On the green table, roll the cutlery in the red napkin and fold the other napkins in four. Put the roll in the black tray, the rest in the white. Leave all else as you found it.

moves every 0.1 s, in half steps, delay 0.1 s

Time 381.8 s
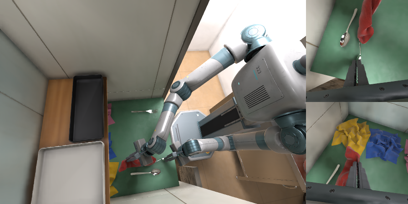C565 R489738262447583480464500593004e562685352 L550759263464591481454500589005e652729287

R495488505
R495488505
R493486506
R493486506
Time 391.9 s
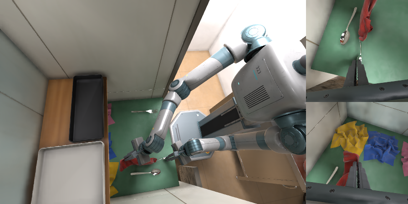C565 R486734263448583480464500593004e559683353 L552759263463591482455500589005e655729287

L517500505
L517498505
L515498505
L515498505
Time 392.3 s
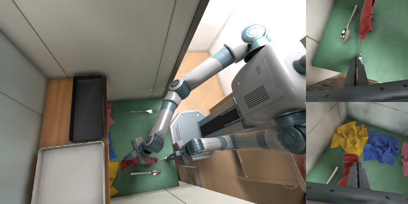C565 R486734263448583480464500593004e559683353 L555759264464591482455500589005e657729288

L515500505
L517498505
L517500505
L517500505
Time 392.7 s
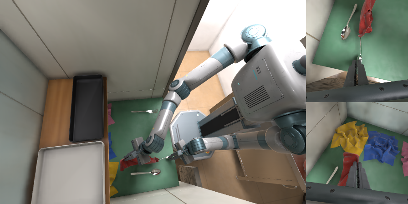C565 R486734263448583480464500593004e559683353 L557759265463591482455500589005e660729288

L517500505
L515496505500498500500
L515498505
L517498505
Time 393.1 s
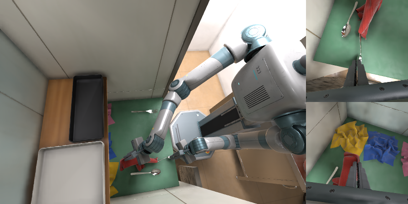C565 R486734263448583480464500593004e559683353 L559759265464591481455500589004e662728289

L517498505
L513496505
L513496505
L513498505
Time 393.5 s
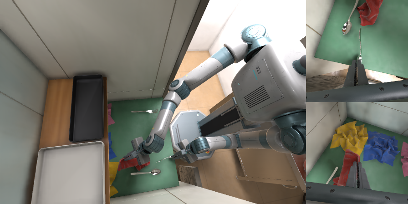C565 R486734263447583480464500593004e559683353 L562759266464591481454500589004e665728290

L516498507
L513498505
hold
hold
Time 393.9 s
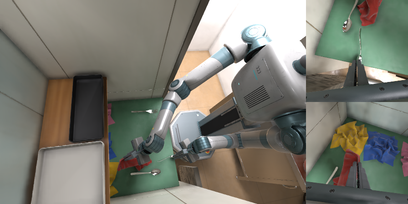C565 R486734263447583480464500593004e559683353 L565759266464591481454500589004e668728290

hold
hold
Re516510490
Re529520482
R502498502e536526476
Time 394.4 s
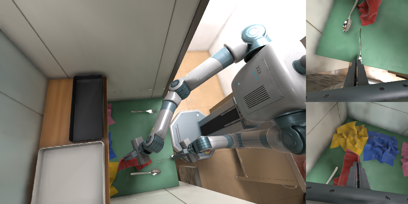C565 R486734263447583480464500593004e560683353 L565759266464591481454500589004e668727290

Re537526474
Re532520477
hold
hold
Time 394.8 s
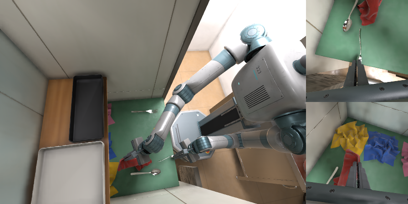C565 R486734263448583480464500593004e566688348 L565759266464591481454500589004e668727290

hold
hold
R510486510499502504500
R520474516498506509500
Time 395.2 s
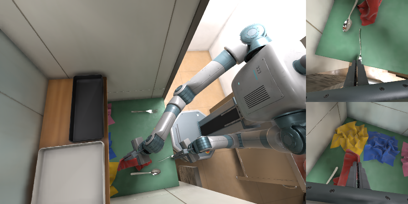C565 R486734263447583480464500593004e567688348 L565759266464591481454500589004e668727290

R525466521496508511500
R525464523496510511500
R525464523496510511500
R525466523498508511500
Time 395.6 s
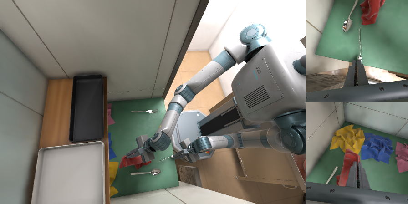C565 R490728267441579481469500595004e570693352 L565759267464591481454500589004e668727290

R525466521498508511500
R525466521498508511500 L500498502
R525464523496510511500 L491498498500504500500
R526464525496510511500 L480498494500506502500
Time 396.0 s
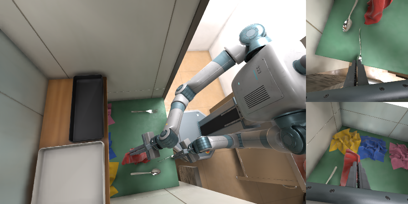C565 R494722270435574483474499597004e572698355 L565759267464591481454500589004e668727290

R528464527496508511500 L472498492498508502500
R526464527498506511500 L469498490498508502500
R527464531498504511500 L469496490498510502500
R527464533499504513500 L469496490498510502500
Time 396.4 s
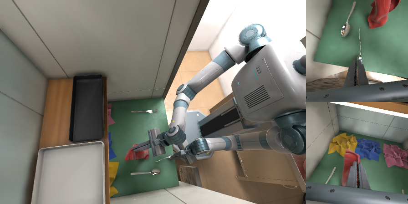C565 R499716275430569484478500598004e575702358 L559759265462591483459500591004e664728287

R529462533499506513500 L471496490498508502500
R529464533499506513500 L471498490498508502500
R529462533497506513500 L471496490501508504500
R528464535497506513500e503512526 L472498492501508504500
